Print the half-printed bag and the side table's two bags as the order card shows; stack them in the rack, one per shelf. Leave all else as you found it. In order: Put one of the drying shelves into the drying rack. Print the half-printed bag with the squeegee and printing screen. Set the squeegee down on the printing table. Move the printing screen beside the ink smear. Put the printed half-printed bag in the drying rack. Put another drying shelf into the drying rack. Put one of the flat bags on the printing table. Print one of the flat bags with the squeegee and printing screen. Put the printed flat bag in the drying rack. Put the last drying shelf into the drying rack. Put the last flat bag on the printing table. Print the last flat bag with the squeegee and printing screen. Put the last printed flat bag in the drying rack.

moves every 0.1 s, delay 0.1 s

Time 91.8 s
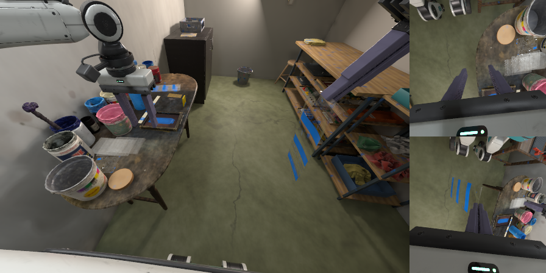C547 R566538316461592504409461511002e626512254 L451577340500600500401500511058e396507293 E506547

R499500500 L499500499 B500500564
B500500568
B500500571
B500500574
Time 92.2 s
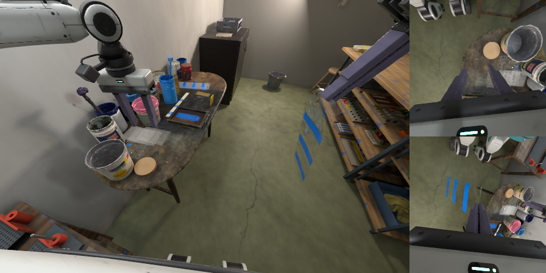C547 R565538316461592504409461511002e626512253 L451577340500600500401500511058e396507294 E506547

B500500577
B500500579
B500500580
B500500582
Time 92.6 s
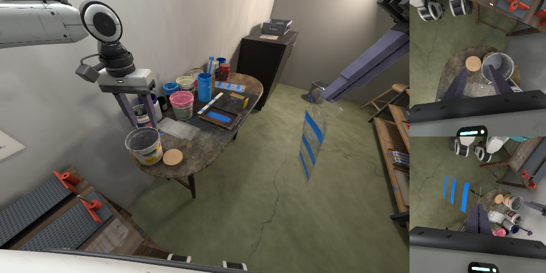C547 R565538316461592504409461511002e627512253 L451577340500600500401500511058e397507294 E506547

B500500583
B500500583
B500500583
B500500582
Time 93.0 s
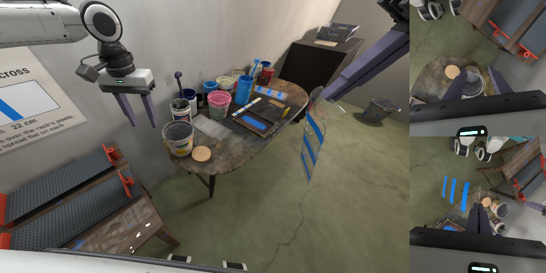C547 R565538316461592504409461511002e627512253 L451577340500600500401500511058e397507294 E506547

B500500581
B500500579
B500500577
B500500575
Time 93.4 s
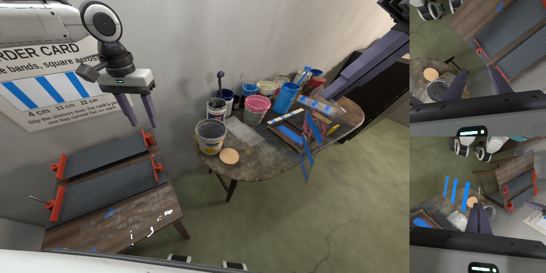C547 R565538316461592504409461511002e627512253 L451577340500600500401500511058e396507294 E506547

B500500572
B500500568
B500500565
B500500561
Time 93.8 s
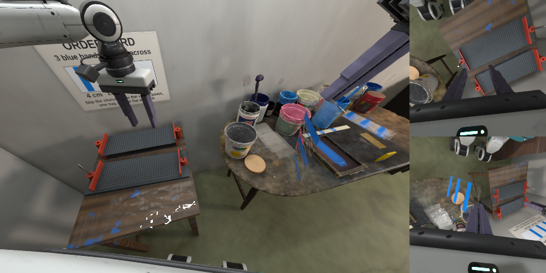C547 R565538316461592504409461511002e626512254 L451577340500600500401500511058e396507293 E506547

B500500556
B500500551
B500500546
B500500541
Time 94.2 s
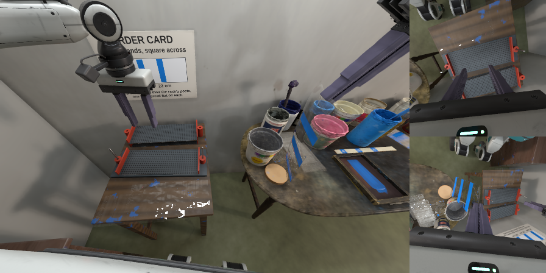C547 R565538316461592504409461511002e626512255 L451577340500600500401500511058e396507293 E506547

B500500535
R501500500 L501500500 B500500529
B500500523
B500500518
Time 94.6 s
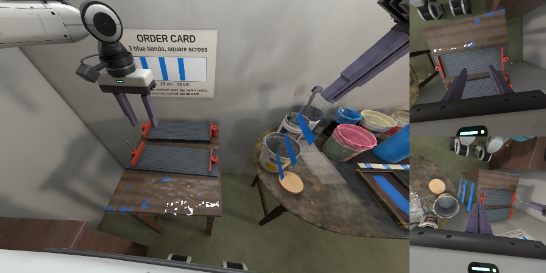C547 R566538316461592504409461511002e626512256 L451577340500600500401500511058e395507292 E506547

R501500499 L501500501 B500500512
hold
hold
hold
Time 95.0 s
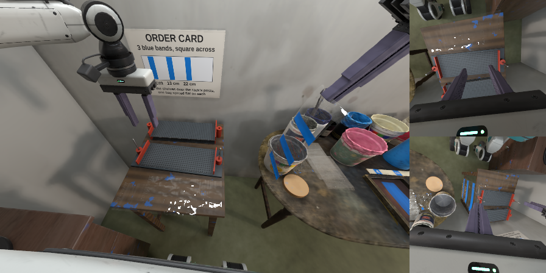C547 R566538316461592504409461511002e626512257 L451577340500600500401500511058e395507291 E506547

hold
hold
hold
hold
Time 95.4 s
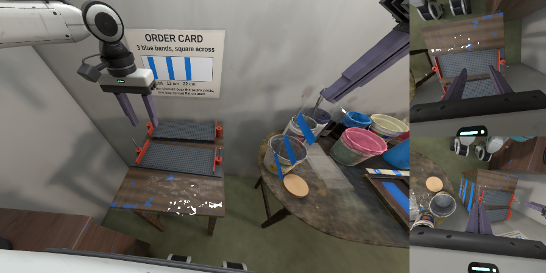C547 R566538316461592504409461511002e626512257 L451577340500600500401500511058e395507291 E506547

hold
hold
R488500506500500501500 L488501509502500500500
R475500512500500503500 L475502519504500500500
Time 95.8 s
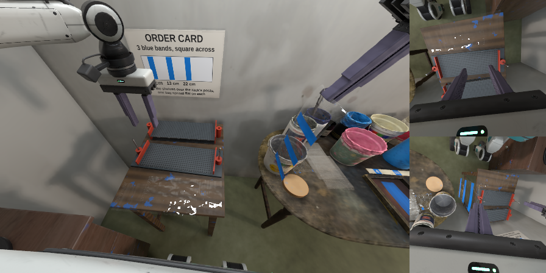C547 R565538317461592504409461511002e625512257 L451577341500600500401500511058e395507291 E506547

R464500518500500503500 L464504526505501499500
R458500521501501504500 L458504530506501499500
R455500522501501505500e481494522 L456504531507501499500e487508490
R455500522501500505500 L456504531507501500500e489507492
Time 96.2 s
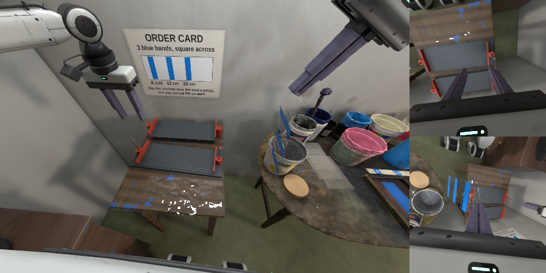C547 R549538325456590505411456511002e619510265 L435578352502600508401501512058e389511288 E506547

R455499522502500505500 L456503532507500500500e491508494
R455500523502501505500 L456504532507500499500e494508498
R456500523501501505500 L456503532507501500500
R455500522501501505500 L457503532507501500500
